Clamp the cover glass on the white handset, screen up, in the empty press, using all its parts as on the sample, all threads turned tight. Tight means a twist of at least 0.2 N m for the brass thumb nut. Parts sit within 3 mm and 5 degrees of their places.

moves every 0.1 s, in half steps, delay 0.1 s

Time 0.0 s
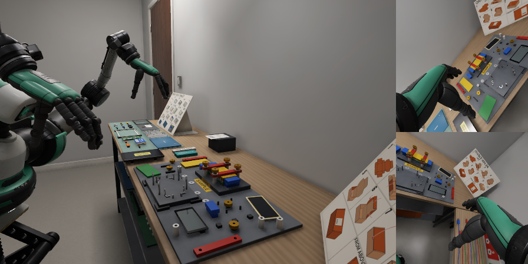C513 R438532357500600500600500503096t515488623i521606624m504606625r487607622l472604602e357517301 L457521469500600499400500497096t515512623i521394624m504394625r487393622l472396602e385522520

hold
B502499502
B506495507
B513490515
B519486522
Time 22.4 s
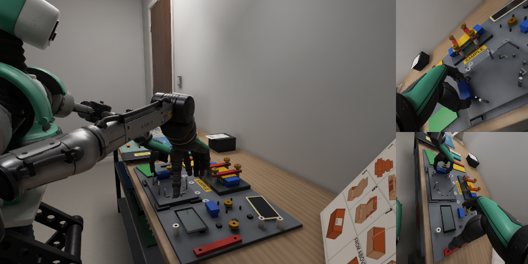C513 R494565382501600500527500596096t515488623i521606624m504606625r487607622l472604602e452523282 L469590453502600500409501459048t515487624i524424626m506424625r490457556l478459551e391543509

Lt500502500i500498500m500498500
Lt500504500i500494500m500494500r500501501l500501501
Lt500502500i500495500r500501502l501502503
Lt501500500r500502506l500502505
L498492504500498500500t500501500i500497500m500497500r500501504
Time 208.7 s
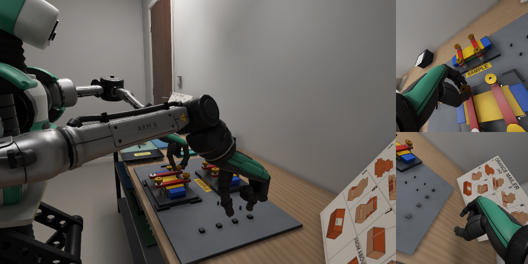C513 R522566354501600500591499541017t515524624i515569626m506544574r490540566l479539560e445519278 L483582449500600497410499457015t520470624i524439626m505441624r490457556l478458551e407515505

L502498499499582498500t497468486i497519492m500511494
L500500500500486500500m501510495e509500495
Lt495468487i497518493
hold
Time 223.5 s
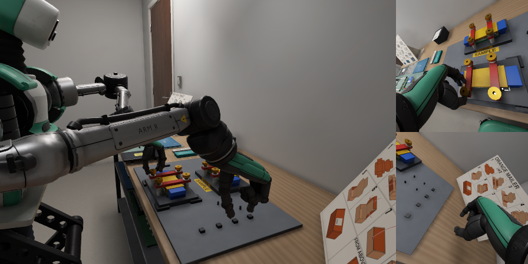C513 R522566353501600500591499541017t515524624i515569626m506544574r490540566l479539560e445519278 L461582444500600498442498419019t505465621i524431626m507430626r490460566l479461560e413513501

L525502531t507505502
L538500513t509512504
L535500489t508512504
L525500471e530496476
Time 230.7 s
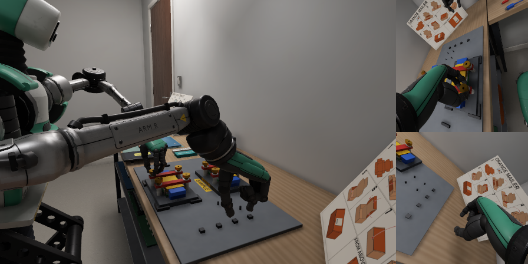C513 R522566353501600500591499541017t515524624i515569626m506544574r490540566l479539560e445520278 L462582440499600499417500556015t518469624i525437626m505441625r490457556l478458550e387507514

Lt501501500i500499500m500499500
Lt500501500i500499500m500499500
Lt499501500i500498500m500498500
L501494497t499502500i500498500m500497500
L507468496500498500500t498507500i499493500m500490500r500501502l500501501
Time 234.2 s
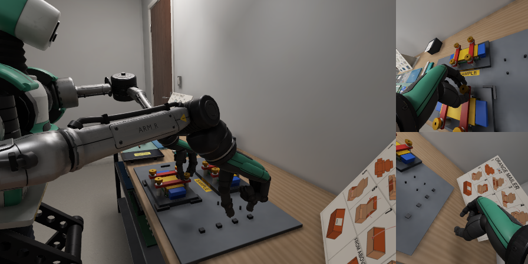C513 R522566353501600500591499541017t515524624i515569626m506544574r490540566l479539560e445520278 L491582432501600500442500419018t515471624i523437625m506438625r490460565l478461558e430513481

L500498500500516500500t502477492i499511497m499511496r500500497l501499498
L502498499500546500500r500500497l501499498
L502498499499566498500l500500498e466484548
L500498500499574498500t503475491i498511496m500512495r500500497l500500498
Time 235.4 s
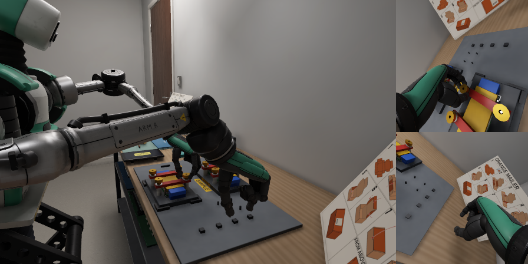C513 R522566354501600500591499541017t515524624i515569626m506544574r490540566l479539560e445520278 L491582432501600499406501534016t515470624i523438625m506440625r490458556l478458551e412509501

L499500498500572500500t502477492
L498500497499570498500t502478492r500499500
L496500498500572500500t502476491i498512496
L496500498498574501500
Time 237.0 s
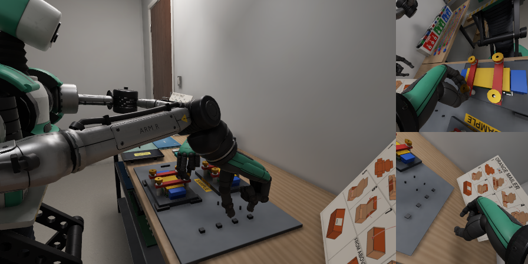C513 R523566353501600500591499541017t515524624i515569626m506544574r490540566l479539560e445520278 L492582431500600497543503590015t518470624i523437625m507442624r490457556l478458551e429527483

L496498500
hold
hold
L497498499502518499500
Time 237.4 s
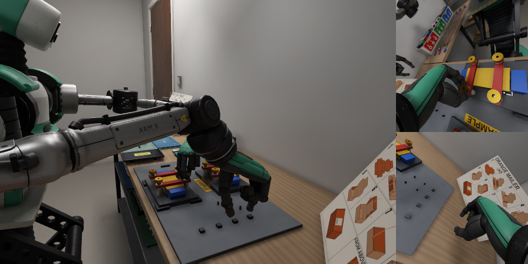C513 R523566354501600500591499541017t515524624i515569626m506544574r490540566l479539560e445520278 L492582431500600496542503590015t517470624i523437625m506442624r490457556l478458551e429527483

L498498501502532499500t498469487
L500498500503524501500
L498498501503510501500
hold
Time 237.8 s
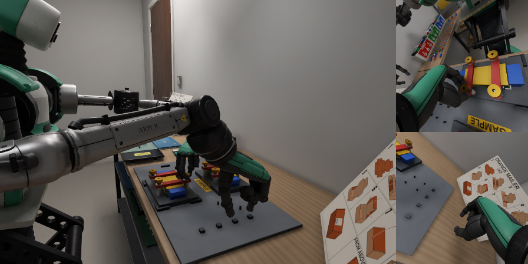C513 R523566353501600500591499541017t515524624i515569626m506544574r490540566l479539560e445520278 L492582431499600497555503583015t517469624i523436625m506442624r490457556l478458551e432527478

hold
L498498501500498500500t498484495i499509497m500505498
L498498501500496500500t501500500i500501500m500501500
Lt500501500i500499500m500499500
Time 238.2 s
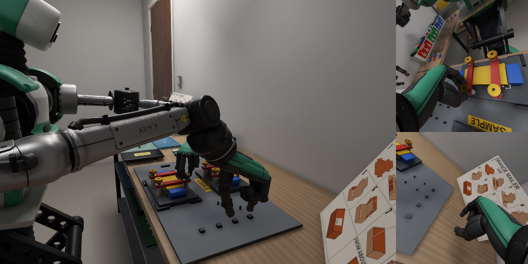C513 R523566353501600500591499541017t515524624i515569626m506544574r490540566l479539560e445520278 L492582431499600497554503584016t517470624i523436625m506441625r490457556l478458551e432527478

L498498501t500501500i500498500m500499500
Lt499501500i500498500m500498500
L498498501502492499500t500502500i500497500m500497500
L498500501502460499500t499508500i500493500m500489500r500502504l500502503
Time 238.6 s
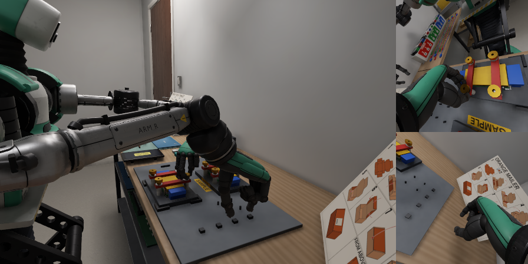C513 R523566353501600500591499541017t515524624i515569626m506544574r490540566l479539560e445520278 L492582431499600497553503584021t517472624i523434626m506439625r490457556l478458551e431527479

L498500501500422500500t498506500i500495500m500488500r500501503l500501503e452496577
L498500504498400501500i501497500m500492500r500502507l501502506
L497500502498394501500l500501504e432480582
L497500499500394500500r500500504l500500503
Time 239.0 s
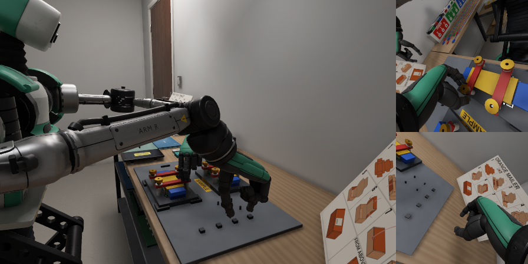C513 R522566354501600500591499541017t515524624i515569626m506544574r490540566l479539560e445520278 L492583432500600498491502600035t516479624i524428626m506428625r490459562l478460556e420525495

L501498497499398498500r500500502l500500502e450444545
L501498497499410498500r500500502
L500496500499424498500e482428508
L499500498499432498500r500500502l501500501
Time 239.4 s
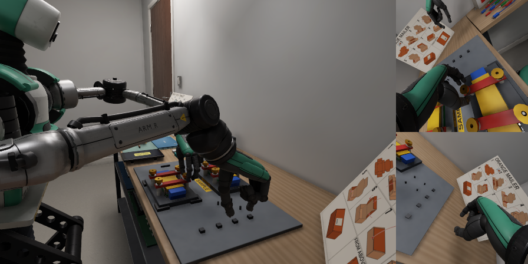C513 R522566353501600500591499541017t515524624i515569626m506544574r490540566l479539560e445520278 L492582432501600498437502577036t515479624i524428626m506428625r490459565l478460558e412512502

L500498500499432498500e499460494
L499498498498432501500e502504499
L502498499500430500500l500501501e507532500
L503498501499420498500
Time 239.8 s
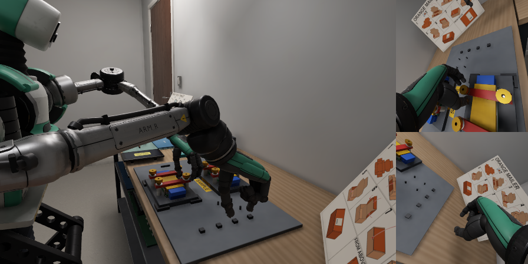C513 R522566353501600500591499541017t515524624i515569626m506544574r490540566l479539560e445520278 L491582431501600498408502539036t515479624i524428626m506428625r490459566l479460559e412510501

L503498501499406498500
L502498499500396500500
L501500497502394499500e563510438
L499500498503392501500
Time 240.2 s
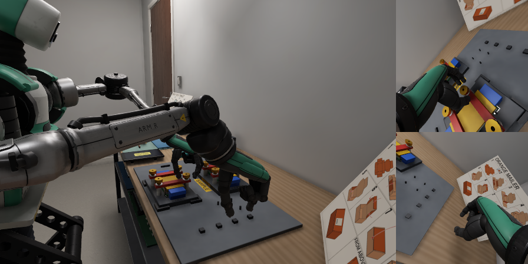C513 R522566353501600499591499541017t515524624i515569626m506544574r490540566l479539560e445520278 L492582431502600499407502464036t515479624i524428626m506428625r490459566l478461560e421514493

L500500500501392502500e562512420
L497500499501420502500
L497500499501462502500
hold
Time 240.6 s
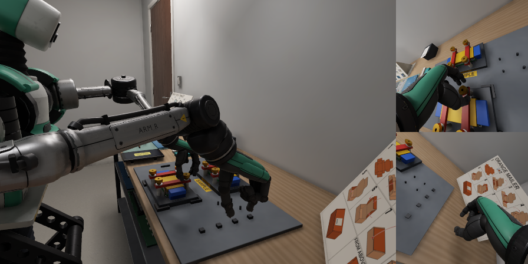C513 R523566353501600500591499541017t515524624i515569626m506544574r490540566l479539560e445520278 L492582431502600500440501420036t515479624i524428626m506428625r490459566l478461560e430516481

hold
L498500501500498500500t500499500i500502500
L497500502498496501500t500498500
L495500503498494501500t500492499i499505499m500503500r500500499l501500499
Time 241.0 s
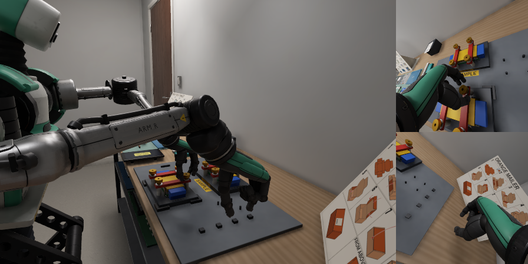C513 R522566353501600500591499541017t515524624i515569626m506544574r490540566l479539560e445520278 L491582431501600500441501419035t516478624i524429626m506428625r490459566l478461560e430516481

Lt499498500i500503500m500501501l501500500
L498500501498502501500t499496500i500505500m500504500
Lt500497500i500504500m500505500
Lt500496500i500505500m500505500
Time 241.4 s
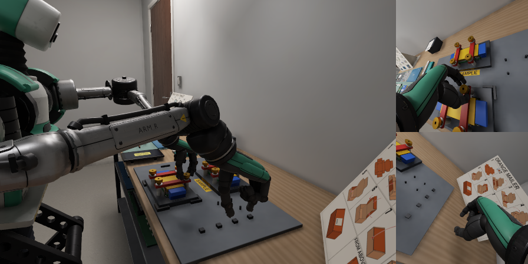C513 R522566353501600500591499541017t515524624i515569626m506544574r490540566l479539560e445520278 L491582432501600499442499419026t515474624i524434626m506431625r490459566l479461560e430516482

Lt500496500i500505500m500505500
Lt500501500i501500500m500505500
L498500501i500499500m500505500
Lm500502500
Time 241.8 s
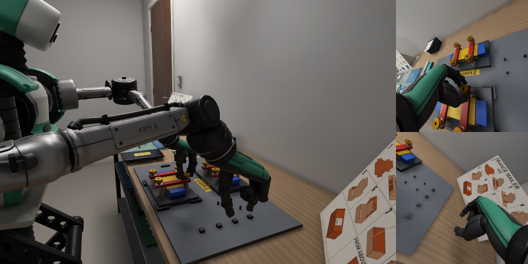C513 R523566353501600500591499541017t515524624i515569626m506544574r490540566l479539560e445520278 L491582432501600499442499419021t515472625i524436626m506437625r490459566l479461560e430516482

Lt501487497i499509498m500505498r500500499l500500499
Lt502479494i498513496m500508496r500500497l500500497
L500500500502504499500t501482495i498511497m500507497l501500497
L500498500502530499500t502480493i498511496m500507496r500500497
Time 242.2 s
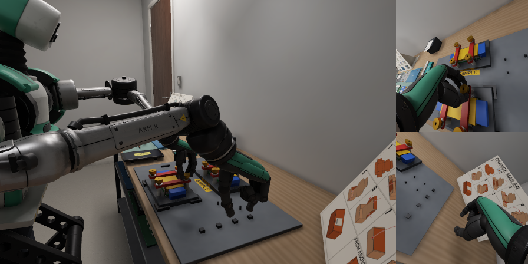C513 R522566353501600500591499541017t515524624i515569626m506544574r490540566l479539560e445520278 L491583432501600499441499419017t515470624i524437626m506439625r490460564l479461558e430516482

L502498499500558500500t502477492i498513496m500509496r500500497l501499497
L503498501500572500500t502476491i498514495m500509495e462484550
L503498501500572500500t500473489i497516494m500510495r500500497l500500498
L500500500500482500500t498471488r500500497l500500498
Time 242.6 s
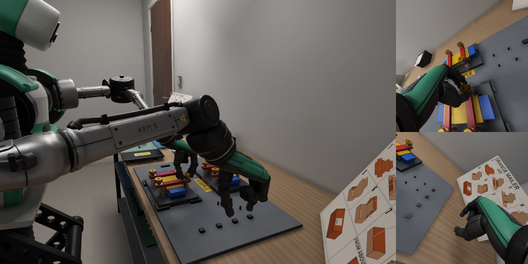C513 R522566354501600500591499541017t515524624i515569626m506544574r490540566l479539560e445520278 L491583432500600499414500448016t520470624i524437626m506441624r490460561l479460554e423514491

Li497517494l500500498
L501500497t497472489r500499498
hold
Lt501472489m499511495r499499498l500499499
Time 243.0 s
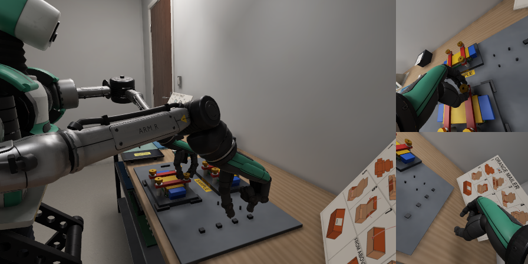C513 R523566353501600500591499541017t515524624i515569626m506544574r490540566l479539560e445520278 L491583432500600499423500436015t516469624i525438625m506439624r490459558l479460552e426516487

L500500500500506500500t502469487i496518493m499513494
L500500500500520500500r500499499
L501500502500534500500m500512495r500498499l500499499
L501500502500540500500t501469487
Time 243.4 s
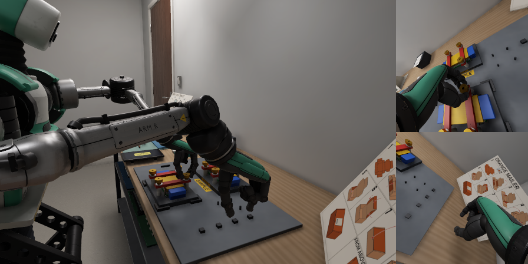C513 R523566353501600500591499541017t515524624i515569626m506544574r490540566l479539560e445520278 L491583432500600499417500444015t517469624i524438626m505440624r490458556l479459551e424516490

L500500500500536500500e481490523
L500500500500522500500
Lt496469487m501509496
hold
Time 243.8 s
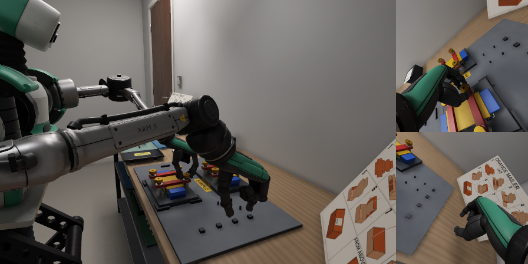C513 R522566354501600500591499541017t515524624i515569626m506544574r490540566l479539560e445520278 L490583432500600499408500462014t520469624i524437626m505442624r490457556l478459551e421514493

Lt494469487
L502500499500506500500
L502500499500520500500
L500500500500534500500t493469486
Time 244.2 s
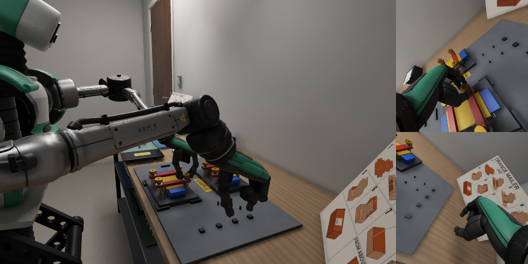C513 R522566353501600500591499541017t515524624i515569626m506544574r490540566l479539560e445520278 L491583432500600499407500464015t520469624i524437626m505442624r490457556l478459551e420514494

L500500500500540500500
L502500499500536500500
L500500500500520500500
hold
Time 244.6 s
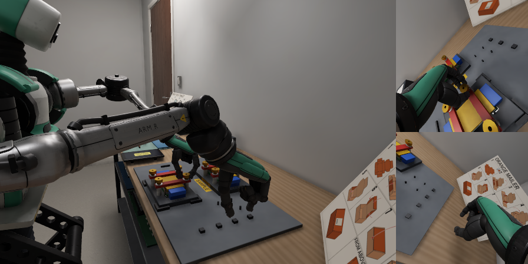C513 R522566353501600500591499541017t515524624i515569626m506544574r490540566l479539560e445520278 L491582432500600499401500488015t518469624i524437626m505441624r490457556l478459551e417515498

Lt494470487
hold
L500500500500506500500
L500500500500520500500t493470486e489492509
L500500500500528500500
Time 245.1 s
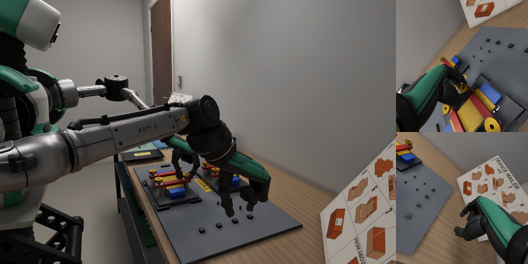C513 R522566353501600500591499541017t515524624i515569626m506544574r490540566l479539560e445520278 L491583432500600499400500491015t518469624i524437626m505441624r490457556l478459551e416514499

hold
L498498497500508500500t504472489i496523492m500510496
Lt514481493i497520493m500510495
Li497519493
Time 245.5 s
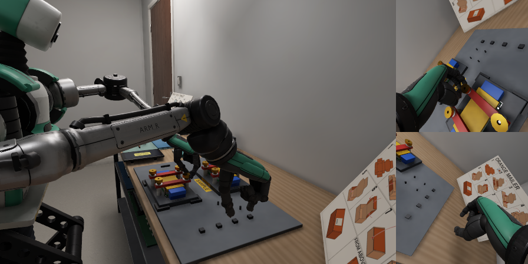C513 R523566354501600499591499541017t515524624i515569626m506544574r490540566l479539560e445520278 L492582433501600499400501502000t504450616i523440625m506443624r490457556l478459551e415514500

L495498499500500500500t512488495i497519493m499513494
Lt511488495
L494498497t511487495i496519493m498515493
Li495519492m497516492
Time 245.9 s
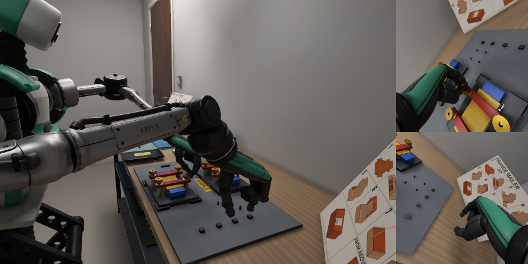C513 R523566354501600500591499541017t515524624i515569626m506544574r490540566l479539560e445520278 L492582433502600499400502502000t507447616i525442626m508442625r490457556l478459551e415514500

Lt510487494i495520492m496517491
Lt510487494m497518491
hold
Lt511486493
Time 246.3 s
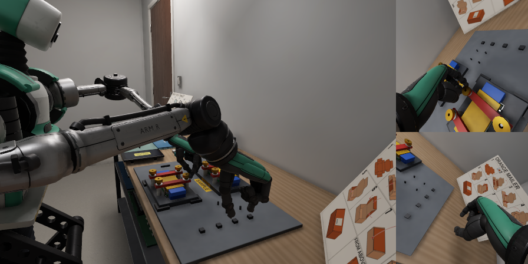C513 R523566353501600500591499541017t515524624i515569626m506544574r490540566l479539560e445520278 L493582433502600500400502502000t508447617i529446625m502442626r490457556l478459551e415514500

Lt509489495i491515494m501517491l500500501
L484504493498496501500t507505501i493504498m500505496r500500503l500500503
L482504492t504524505i496490500m500491499r500504505l501502507
L484504493499498503500t503531506i500489499m500487500r500503508l501502505
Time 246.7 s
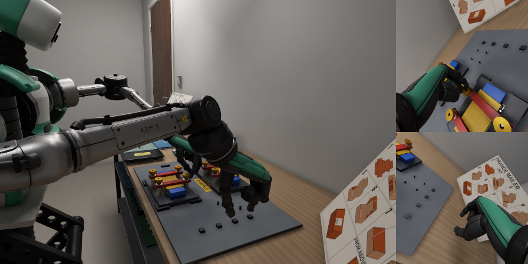C513 R523566353501600500591499541017t515524624i515569626m506544574r490540566l479539560e445520278 L493582433502600499400502500000t509446616i525443626m506440626r490457558l478459553e415514500

Lt503538508i501485499m500488500l500501503
L485504490t507542509i499489499r500500504l500500502
Lt508539507i499495500m500498500
Lt510521503r500500502
